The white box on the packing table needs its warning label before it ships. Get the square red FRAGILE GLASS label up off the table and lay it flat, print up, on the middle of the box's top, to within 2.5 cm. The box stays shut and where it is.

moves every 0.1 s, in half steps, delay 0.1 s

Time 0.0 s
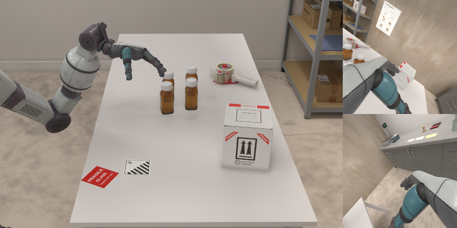C529 R405673450560554559552530420119t521486652i530630654m506630655e279720436 L475680647545549425417491445119t521513652i530370654m506370654e372751692

hold
L493500493506504497500t500497501i500503501m500504500
L483498482517508489500t500493501i500507501m500507500
L483498482517510489500t500490501i500510501m500510500
L490498489509506495500t500489500i500510500m500511500
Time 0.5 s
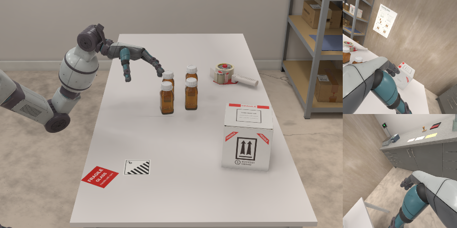C529 R405674450560554559552530420119t521486652i530630654m506630655e279720436 L473680645545552427415499447112t522508653i530376655m506375654e371751692

Lt500490500i500509500m500511500
Lt500490500i500510500m500511500
Lt500490500i500510500m500511500
Lt500489500i500510500m500511500
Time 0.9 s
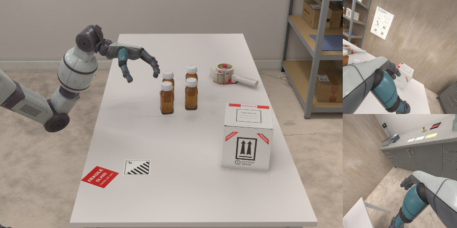C529 R405674450560554559552530420119t521486652i530630654m506630655e279720436 L473680644544553428414501449085t522495653i530389655m506389654e371750693

R498494500 L500496500t500489500i500510500m500511500
R500484500e503490504 L500486502t500489500i500511500m500510500e502490498
R500472500e505478507 L500474502t500490500i500511500m500510500e503480495
R500462500e503468508 L500464500t500491500i500511500m500511500e503470493
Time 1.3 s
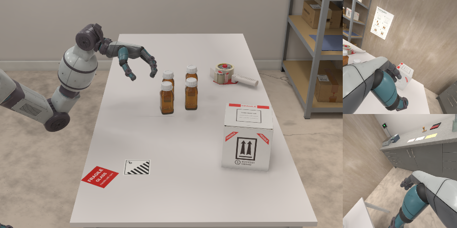C529 R405671450560554559552530420119t521486652i530630654m506630655e279720436 L473678644544553427414501449058t522482653i530403655m506403655e371750692

R498454500e503460506 L498456500t500491500i500511500m500511500e506462497
R498444500e507452505 L500446500500500498500t500491500i500506500m500505500e512454498
R500440500e508450503 L500442500t500497500i500505500m500504500e516452500
R500446500e507454503 L500448500t500497500e514456500
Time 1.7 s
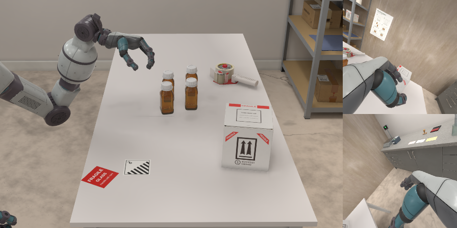C529 R404661450560554559552530420119t521486652i530630654m506630655e280711438 L472668644544553427414501449037t522471653i530414655m506414655e373742692

R500456500498500498500e503458504 L500456500t500500499i500503500m500501500e508460497
R500458500e499460506 L500460500t500495499i500504499m500502499e505462495
R500454500e501456506 L500456500t500492498i500506498m500503499e505460495
R500456500e499454506 L500456500t500500501i500499500m500501500e503460495
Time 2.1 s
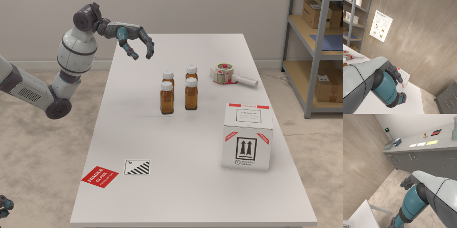C529 R404651450560554559552529420119t521486652i530630654m506630655e281702438 L472658644544552427414501449030t522468653i530419654m506416654e375733691

R500456500e499454506 L500454502t500502501m500499501e505460493
R500452500e499452506 L498454500t500503501e505460493
R500450500e499450506 L498452500e507458493
R498450502e497450507 L500452500i500499500e505458493
